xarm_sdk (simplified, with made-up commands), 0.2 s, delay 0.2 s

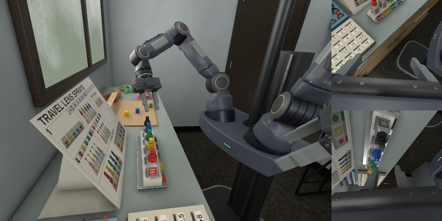R 476 -81 171, -8 55 -83, -99 -16 -1, 36. L 337 351 234, 27 -52 -81, -89 -46 0, 110. Base. Camera 678 508 410, -38 -85 -37, -92 39 6
right.set_servo_cartesian([476.0, -81.4, 170.9, -179.3, 33.9, -80.4])
right.set_gripper_position(275)
left.set_servo_cartesian([336.7, 351.5, 234.1, 179.8, -36.1, -62.6])
left.set_gripper_position(850)
base.move(0.0, 0.0, 0.0)

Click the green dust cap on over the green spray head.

right.set_servo_cartesian([433.6, -209.1, 168.4, -179.7, 23.4, -63.0])
left.set_servo_cartesian([336.6, 351.5, 234.1, 179.9, -36.1, -62.7])
base.move(0.2, 0.0, 0.0)
